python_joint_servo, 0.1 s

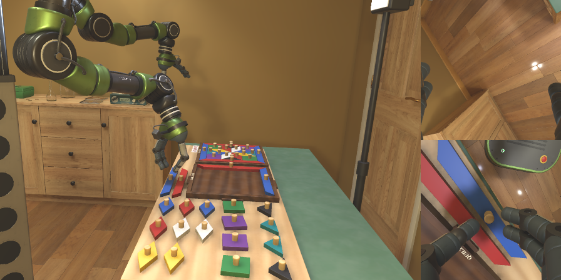R joints -6 -23 103 -34 -77 -92, 313 -244 68, -3 10 -99, -26 96 11, 24, tips 0 -21 145, 12 20 146, -12 20 146. L joints 0 37 61 0 -109 0, 728 221 255, 48 0 -88, -88 0 -48, 126, tips 0 75 145, 12 -74 147, -12 -74 147. Torso joints 831. Base. Camera -350 -1049 427, 70 67 -25, 70 -71 4
right.servo_j([-0.099, -0.401, 1.802, -0.602, -1.336, -1.613])
right.gripper.move(0.024)
right.move_thumb(0.000, -0.021, 0.145)
right.move_index(0.012, 0.020, 0.146)
right.move_middle(-0.012, 0.020, 0.146)
left.servo_j([0.000, 0.646, 1.064, 0.000, -1.909, 0.000])
left.gripper.move(0.126)
left.move_thumb(0.000, 0.075, 0.145)
left.move_index(0.012, -0.074, 0.147)
left.move_middle(-0.012, -0.074, 0.147)
torso.move(0.831)
base.move(0.000, 0.000, 0.000)

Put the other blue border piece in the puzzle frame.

right.servo_j([-0.095, -0.397, 1.789, -0.601, -1.329, -1.608])
right.gripper.move(0.023)
right.move_thumb(0.000, -0.019, 0.145)
right.move_index(0.012, 0.018, 0.146)
right.move_middle(-0.012, 0.018, 0.146)
left.servo_j([0.000, 0.645, 1.067, 0.000, -1.910, 0.000])
